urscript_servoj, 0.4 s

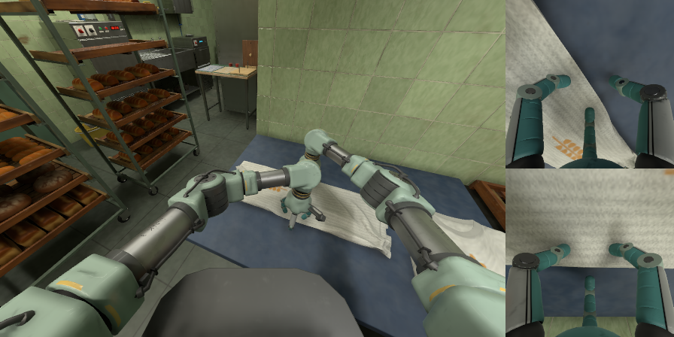R joints 71 23 -70 51 93 -100 20, 669 -250 21, 13 -5 -99, 79 60 7, 66, tips 0 -41 146, 36 20 147, -35 21 147. L joints 71 -12 -86 67 105 -109 91, 462 -158 18, 0 0 -100, -92 38 0, 66, tips 0 41 146, 36 -20 147, -35 -20 146. Torso joints 356. Base. Head 0 42. Camera 110 -2 597, 74 0 -67, 0 -100 0
servoj([1.2404, 0.3951, -1.2191, 0.8926, 1.6310, -1.7459, 0.3471]) # right
rq_move(136) # right
set_thumb([0.000, -0.041, 0.146]) # right
set_index([0.036, 0.020, 0.147]) # right
set_middle([-0.035, 0.021, 0.147]) # right
servoj([1.2410, -0.2121, -1.5003, 1.1627, 1.8256, -1.9014, 1.5805]) # left
rq_move(137) # left
set_thumb([0.000, 0.041, 0.146]) # left
set_index([0.036, -0.020, 0.147]) # left
set_middle([-0.035, -0.020, 0.146]) # left
set_torso([0.356])
set_base([0.000, 0.000, 0.0000])
set_head([0.0001, 0.7346])

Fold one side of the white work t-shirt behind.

servoj([1.2375, 0.3957, -1.2204, 0.8956, 1.6280, -1.7439, 0.3490]) # right
rq_move(156) # right
set_thumb([0.000, -0.035, 0.146]) # right
set_index([0.032, 0.018, 0.147]) # right
set_middle([-0.029, 0.017, 0.147]) # right
servoj([1.2385, -0.2156, -1.4987, 1.1497, 1.8240, -1.8996, 1.5701]) # left
rq_move(155) # left
set_thumb([0.000, 0.035, 0.146]) # left
set_index([0.031, -0.018, 0.147]) # left
set_middle([-0.031, -0.018, 0.146]) # left
set_base([0.000, 0.000, 0.0003])
